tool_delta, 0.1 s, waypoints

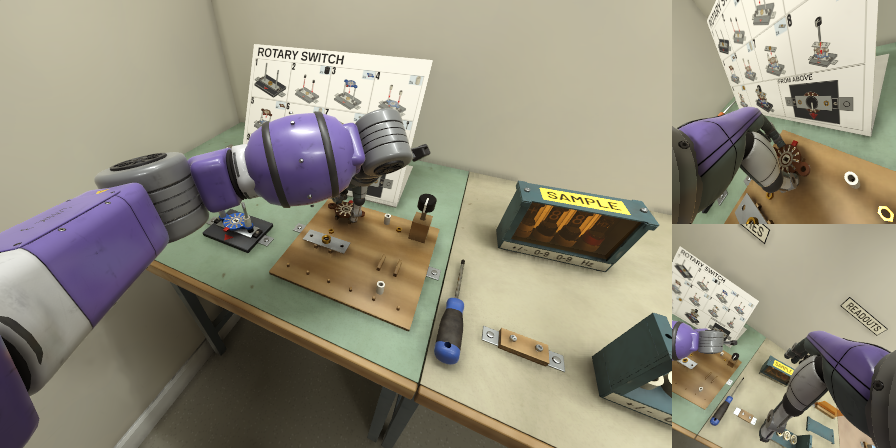R 189 -31 170, 0 100 0, 42 0 91, 96, tips 15 -12 123, 21 106 124, 4 106 125, -13 107 122. L 21 369 457, -1 100 2, 51 2 -86, 26, tips 15 -18 124, 15 -75 125, 7 -44 69, -10 -41 62. Base. Head 25 42. Camera 393, 0 67 74, 100 0 0

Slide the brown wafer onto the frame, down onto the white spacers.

R500500500500500500500 L483493465500500530486t500489498i501512498m500500497r500500497 B500500500 E500498
